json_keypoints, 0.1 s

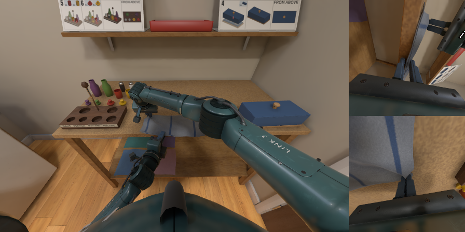R 595 134 58, 42 0 -91, 1 100 0, 2. L 465 55 39, 96 -23 -18, 17 -5 98, 14. Base. Head 0 41. Camera 113 0 471, 75 0 -66, 0 -100 0
{"right": {"points": [544.4, 134.5, 166.3, 595.2, 123.1, 57.6, 595.5, 145.4, 57.7]}, "left": {"points": [350.5, 82.6, 60.9, 468.2, 54.1, 56.2, 462.3, 55.8, 22.4]}, "base": [0.0, 0.0, 0.000], "head": [-0.001, 0.720]}

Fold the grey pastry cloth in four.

{"right": {"points": [544.9, 134.8, 165.3, 595.6, 124.5, 56.5, 595.9, 144.5, 56.6]}, "left": {"points": [351.6, 82.8, 61.8, 469.2, 54.1, 57.4, 463.5, 55.8, 24.0]}, "base": [0.3, 0.0, 0.000], "head": [0.001, 0.720]}
